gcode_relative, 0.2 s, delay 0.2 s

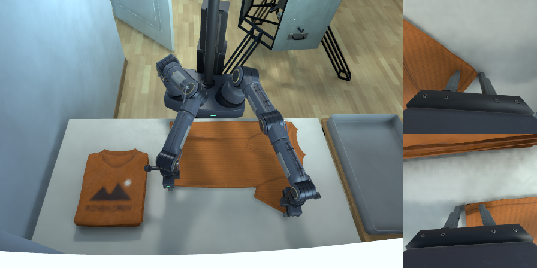R 623 -84 15, 0 0 -100, -99 -17 0, 45. L 661 439 14, 0 0 -100, 98 17 0, 45. Base. Camera 1057 84 1132, -54 -5 -84, -15 99 3

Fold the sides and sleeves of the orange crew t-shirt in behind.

T1 G91 G1 X-2.1 Y-0.1 Z0.7 A0.0 B0.0 C0.0 S37.3
T2 G91 G1 X-2.2 Y-0.4 Z0.8 A0.0 B0.0 C0.0 S36.9
